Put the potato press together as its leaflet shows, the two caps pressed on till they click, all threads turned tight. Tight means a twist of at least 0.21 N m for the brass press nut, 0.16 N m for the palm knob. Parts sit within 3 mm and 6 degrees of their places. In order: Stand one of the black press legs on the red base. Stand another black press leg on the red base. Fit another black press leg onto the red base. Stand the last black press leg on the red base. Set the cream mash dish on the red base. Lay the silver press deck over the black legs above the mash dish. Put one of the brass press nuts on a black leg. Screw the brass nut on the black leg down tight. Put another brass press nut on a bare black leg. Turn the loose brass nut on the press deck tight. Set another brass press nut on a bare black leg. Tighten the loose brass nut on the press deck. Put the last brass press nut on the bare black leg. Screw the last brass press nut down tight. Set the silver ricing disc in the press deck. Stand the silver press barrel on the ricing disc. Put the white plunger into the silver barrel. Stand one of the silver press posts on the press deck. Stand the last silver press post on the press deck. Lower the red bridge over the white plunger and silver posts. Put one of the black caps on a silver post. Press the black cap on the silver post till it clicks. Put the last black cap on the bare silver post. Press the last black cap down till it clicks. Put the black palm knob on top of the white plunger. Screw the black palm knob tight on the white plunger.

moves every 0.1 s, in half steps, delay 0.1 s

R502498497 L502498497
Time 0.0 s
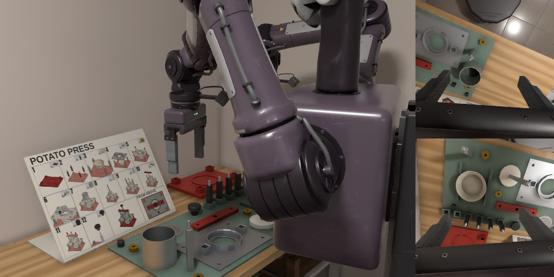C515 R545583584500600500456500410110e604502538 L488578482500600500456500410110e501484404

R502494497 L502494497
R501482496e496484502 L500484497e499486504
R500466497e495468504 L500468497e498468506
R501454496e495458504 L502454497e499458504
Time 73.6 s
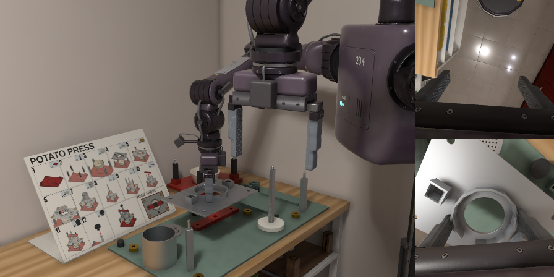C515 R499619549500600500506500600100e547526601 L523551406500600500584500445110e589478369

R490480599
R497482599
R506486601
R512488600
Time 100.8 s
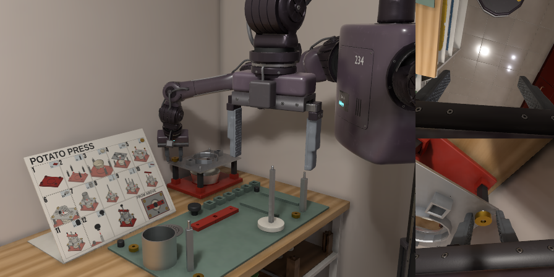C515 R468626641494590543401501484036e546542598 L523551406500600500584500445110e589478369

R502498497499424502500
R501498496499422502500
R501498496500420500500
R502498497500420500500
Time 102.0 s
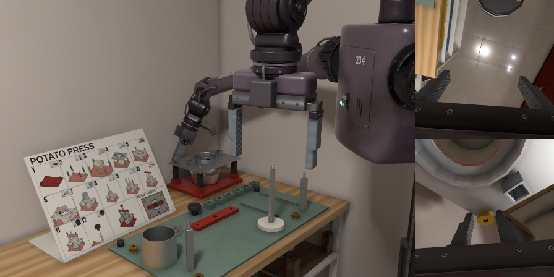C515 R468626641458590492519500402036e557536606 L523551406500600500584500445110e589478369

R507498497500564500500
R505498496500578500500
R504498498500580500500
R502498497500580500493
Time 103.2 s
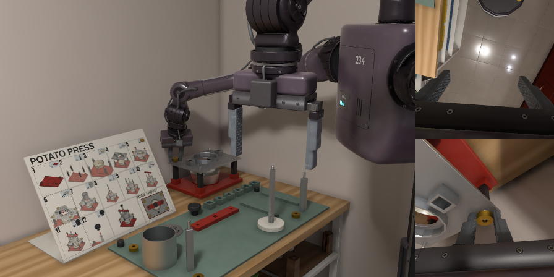C515 R469626641496590543401501488026e540543593 L523551406500600500584500445110e589478369

R504498495499524502500
hold
hold
hold
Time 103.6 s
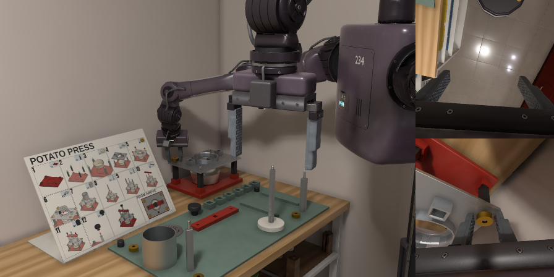C515 R468626641503590543400501505036e536543589 L523551406500600500584500445110e589478369

hold
hold
hold
hold
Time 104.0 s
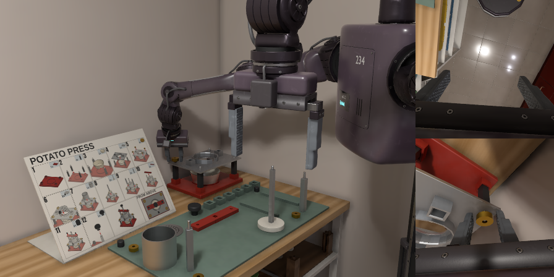C515 R468626641503590543400500505036e536543589 L523551406500600500584500445110e589478369

hold
hold
hold
R501496498502476501500
R501494498502450501500
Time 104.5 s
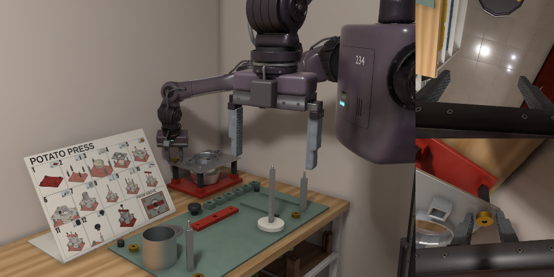C515 R468626641499590543400500498036e538543592 L523551406500600500584500445110e589478369

R508494499500436500500
R507496497498428499500
R504498498500422500500
R501498496500420500500
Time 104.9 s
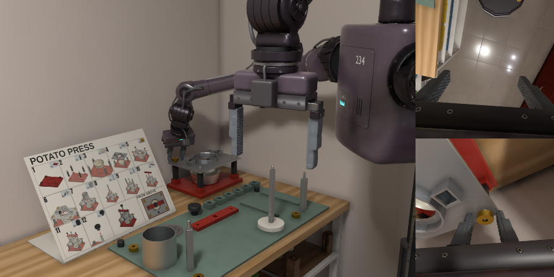C515 R469626641475590535419501441036e555540604 L524551406500600500584500445110e589478369

R501496496500422500500
R502496497500422500500
R503498500500420500500
R503498500499420502500
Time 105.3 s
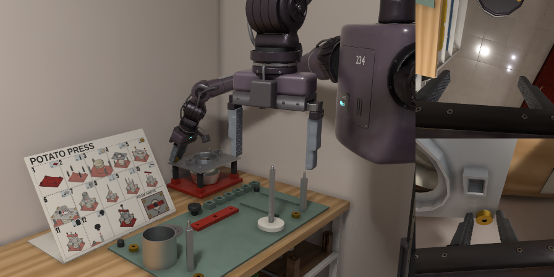C515 R469626641461590518460501409036e563536608 L523551406500600500584500445110e589478369

R503496500499422502500
R502498497500422500500
R501498496500434500484
R500496497500462500500
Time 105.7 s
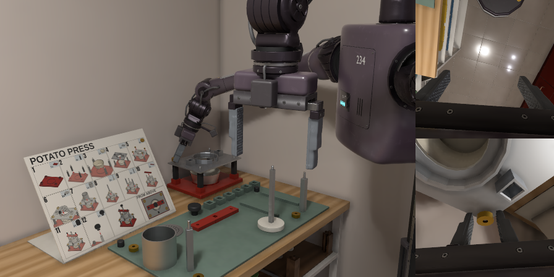C515 R469626641457590494514500401036e558537606 L523551406500600500584500445110e589478369

R502496497500502500500
R505500496500544500500e528488516
R507500497500570500500
R507500497500578500500
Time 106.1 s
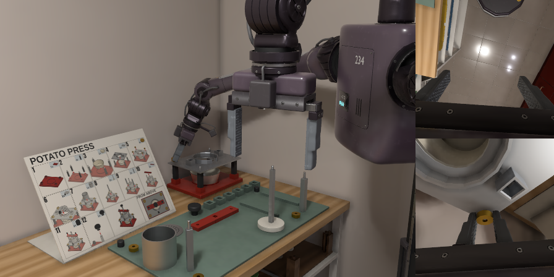C515 R469626641457590504490500400025e562535608 L524551406500600500584500445110e589478369

R504500498501580498494
R502500497501580498500
R502500497500580500500
R502500497499580502500
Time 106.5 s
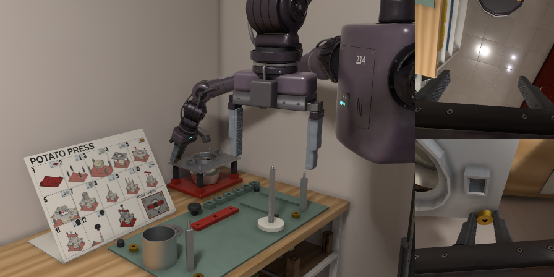C515 R468626641467590529435501424025e561537607 L523551406500600500584500445110e589478369

R502500497498580499500
R502500497498578499500
R502500497500576500500
R501500498500574500500
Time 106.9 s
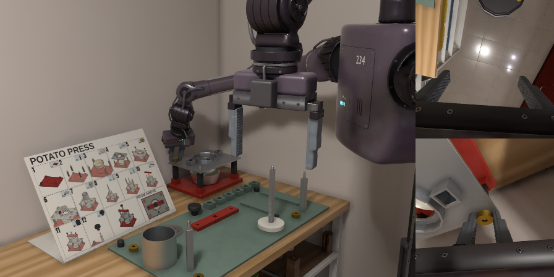C515 R468626641492590543402501480025e548543599 L523551406500600500584500445110e589478369

R502498497499564502511
R504500495499540502500
R504500495500512500500
R502498497500476500500
